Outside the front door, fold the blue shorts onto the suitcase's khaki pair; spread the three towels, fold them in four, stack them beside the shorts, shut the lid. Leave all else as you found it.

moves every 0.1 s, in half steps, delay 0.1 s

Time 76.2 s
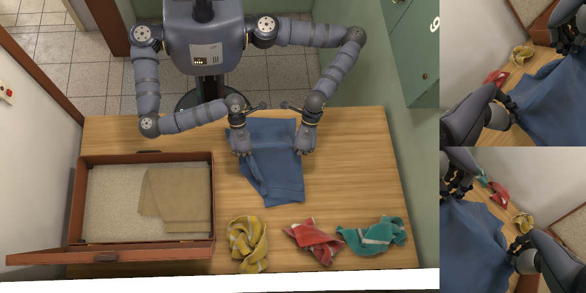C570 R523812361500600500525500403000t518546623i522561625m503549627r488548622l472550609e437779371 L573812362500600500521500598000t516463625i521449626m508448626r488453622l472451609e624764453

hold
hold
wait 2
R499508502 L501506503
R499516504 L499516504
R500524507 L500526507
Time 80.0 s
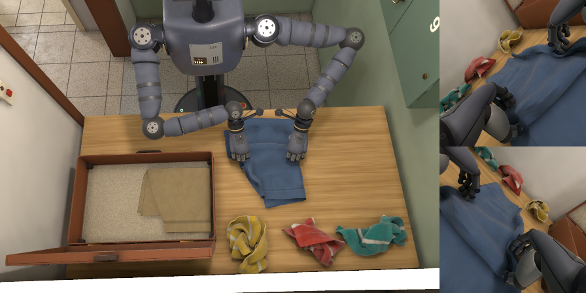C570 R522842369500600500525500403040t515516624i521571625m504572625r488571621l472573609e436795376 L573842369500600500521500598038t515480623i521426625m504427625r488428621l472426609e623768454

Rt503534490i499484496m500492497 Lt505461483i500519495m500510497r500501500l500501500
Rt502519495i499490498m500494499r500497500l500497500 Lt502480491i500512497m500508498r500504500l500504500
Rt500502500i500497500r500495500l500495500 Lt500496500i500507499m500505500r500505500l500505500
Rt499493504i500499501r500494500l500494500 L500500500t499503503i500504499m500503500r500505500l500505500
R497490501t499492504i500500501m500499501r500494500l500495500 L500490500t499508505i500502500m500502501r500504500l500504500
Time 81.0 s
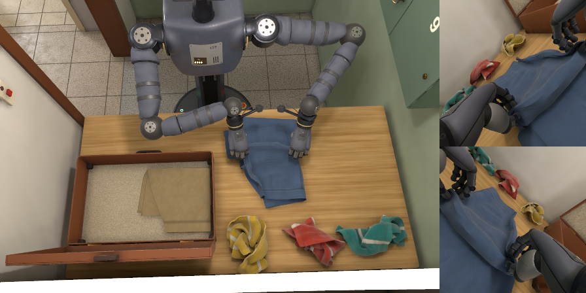C570 R521832369500600500525500403013t516533623i521561625m504563625r488558621l472560609e436791375 L574832369500600500520500598014t516463623i521434625m504435625r488437621l472435609e624766457

R474452470500504500500e473474489 L527454475500496500500t499512501i500497500m500495500r500493500l500493500
R470458463500504500500t500492501i500508501m500506501r500510500l500511500 L532460466t499514501i500495500m500493500r500490500l500490500
R466460460500504500500t500489501i500511501m500509501r500513500l500512500 L534462460500496500500m500494501
R466460458500504500500r500513500 L536464461500496500500
R471466464500504500500m500504500l501507500 L531470468500496500500
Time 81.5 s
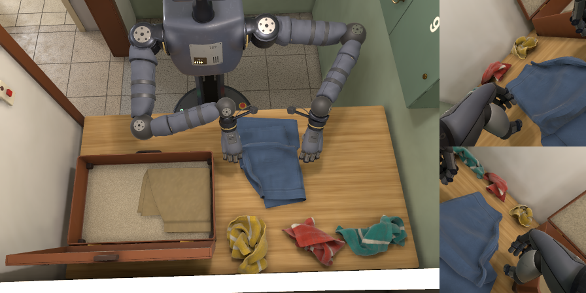C570 R513820360500600500522500402030t515525624i521569626m504569626r488568621l472569609e429784372 L582821361500600500517500599033t515477624i521429625m504429625r488428622l472427609e624764457

R479476474 L524478475
R487486484500502500500l500503500 L513486485
hold
hold
hold
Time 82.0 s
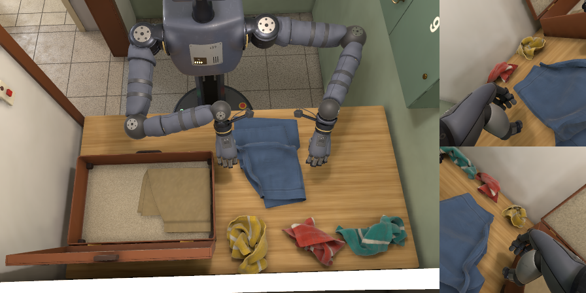C570 R509815355500600500520500402035t515521625i521572626m504572626r488573622l472575609e424781371 L587817356500600500516500599035t514478624i521429625m504428626r488428622l472426609e624764454

R509502494500494500500 L503500495t501506500i500494500m500494499r500494500l500494500
R516506484500486500500 L509502487t501510500i500490500m500490499r500490500l500490500e501496488
R524512475500478500500 L512504479m500491500e499496480
R530514470500472500500 L515504471
R534516467500470500500 L513504470
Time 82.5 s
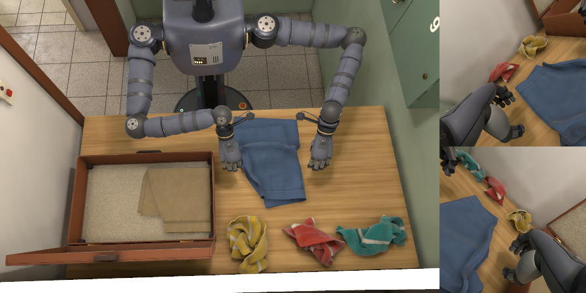C570 R513817351500600500532500405035t515521625i521572626m504572626r488573622l472575609e425780371 L589817353500600500516500599053t515487624i521420625m504419625r488419622l472417609e623764452

R534514467500470500500 L516504470
R533514469500470500500 L516504470
R532514466498470499500 L516504472
R534516467499470497500e513496499 L515504471
R534516467499470497500 L516504470
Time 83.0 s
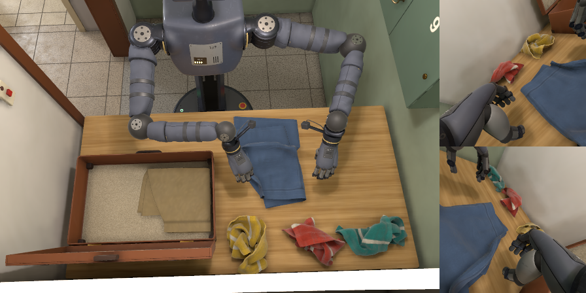C570 R523821342500600500557500418035t515521625i521572626m504572626r488573622l472575609e428781371 L593818345500600500516500599054t515488624i521419625m504418625r488418621l472416609e622765445

R532514466498470499500 L516504470
R532514466500470500500 L516504470
R534514467500470500500 L515504471
R534516467500468500500 L515504471
R533516469498468499500 L513504473
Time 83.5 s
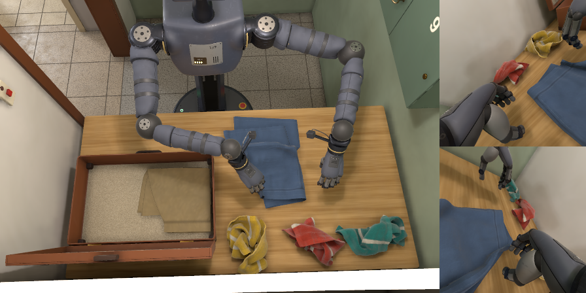C570 R532825333500600500578501437035t515521625i521572626m504572626r488573622l472575609e435780372 L597820337500600500516500599054t515488624i521419625m504418625r488418621l472416609e621767439

R531518472498470499500 L512504475
R526524476498476499500e540498505 L511504481
R522528481500482500500e537492506 L507502486
R517528485500488500500e533492505 L504502491
R514530490498490499500e525496505 L503502492
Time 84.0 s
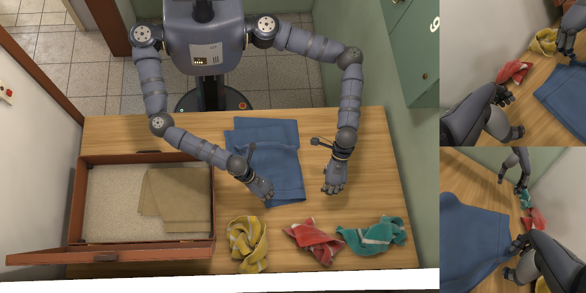C570 R539832326500600501590501457035t515521625i521572626m504572626r488573622l472575609e446780373 L600821331500600500516500599054t515488624i521419625m504418625r488418621l472416609e619768433

R507528493e517502504 L503502495
R502528497 L502502497
R500526500500500500500 L502502497
R502524501 L501502496
R500520500
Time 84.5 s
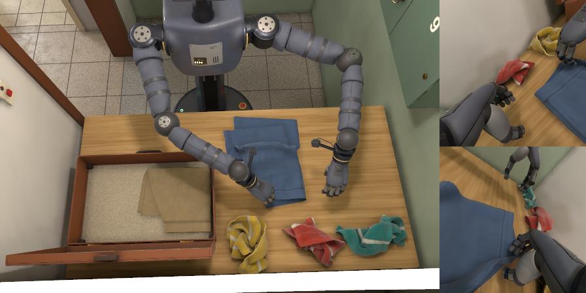C570 R541839325500600500592500460035t515521625i521572626m504572626r488573622l472575609e451782375 L601821330500600500516500599054t515488624i521419625m504418625r488418621l472416609e619768432

R500514500 L501500498
R500508500
hold
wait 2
Rt500506500i500494500m500494500r500495500l500495500
hold
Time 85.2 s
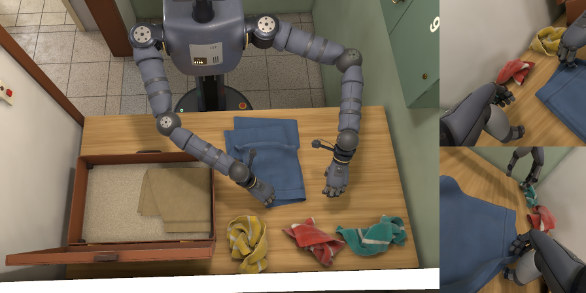C570 R541842325500600500592500460035t515521625i521572626m504572626r488573622l472575609e452784375 L601822329500600500516500599054t515488624i521419625m504418625r488418621l472416609e618768432

Rt500506500i500494500m500494500r500495500l500495500
Rt500505500i500494500m500494500r500495500l500495500
Rt500505500i500494500m500494500r500495500l500495500
Rt500505500i500494500m500494500r500495500l500495500
Rt500505500i500494500m500494500r500495500l500495500
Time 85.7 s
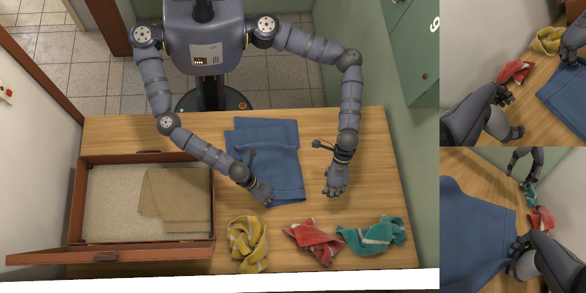C570 R541842325500600500592500460018t515530625i521563626m504562626r488565622l472567609e452784375 L601822329500600500516500599054t515488624i521419625m504418625r488418621l472416609e618768432

Rt499505500i500494500m500494500r500495500l500495500
Rt499505500i500493500m500494500r500495500l501495500
Rt500506499i500493499m500494499r500495500l501495500
Rt500506499i500493499m500494499r500495500l500495500
Rt500506499i500493498m500494499r500495500l500495500
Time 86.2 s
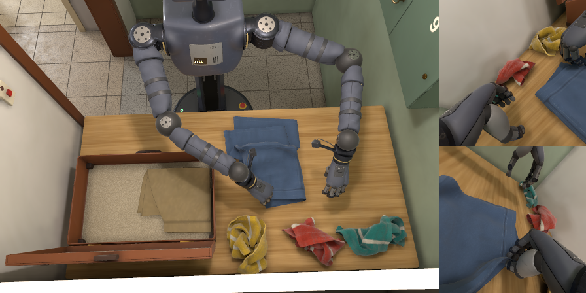C570 R541842325500600500592500460003t515536625i521554626m504554626r488557622l473559609e452784375 L601822329500600500516500599054t515488624i521419625m504418625r488418621l472416609e618768432

Rt500505499m500494499r500495500l500495500
Rt501511497i500493498m500496498r500493500l500493500
Rt503528488i498484493m501492495
Rt506543477i497475488m502488493
Rt507546472i496473486m502486492
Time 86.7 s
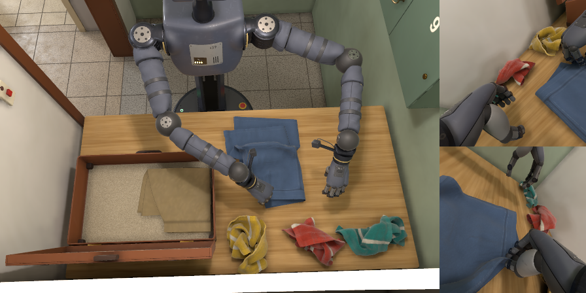C570 R541842325500600500592500460000t515536625i522552626m503552626r488548622l472550609e452784375 L601822329500600500516500599054t515488624i521419625m504418625r488418621l472416609e618768432

hold
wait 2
Ri497472485
hold
R498498499
R501494496498498496500t507544473
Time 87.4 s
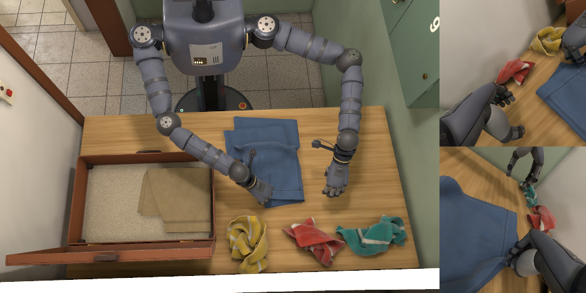C570 R541842325500600500592500460000t515539624i521552626m502548624r488547622l472549609e452784375 L601822329500600500516500599054t515488624i521419625m504418625r488418621l472416609e618768432

R502490489497496493500
R505490486497496491500
R506490487496494488500
R506492487496494488500
R506498484495494487500
